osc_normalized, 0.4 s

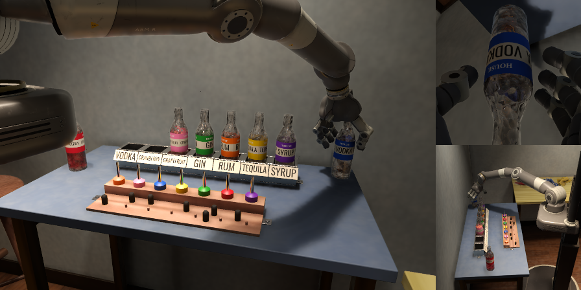R 855 -401 123, 46 -15 -88, 31 95 0, 76, tips 0 -50 175, 30 49 178, 0 49 178, -30 49 178. Camera -139 -516 406, 82 48 -31, 51 -86 1

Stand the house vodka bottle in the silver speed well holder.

[0.002, -0.008, -0.002, 0.000, 0.000, 0.000, 0.23, 0.000, 0.078, 0.000, 0.000, -0.075, -0.001, 0.000, -0.077, 0.002, 0.000, -0.075, 0.000]
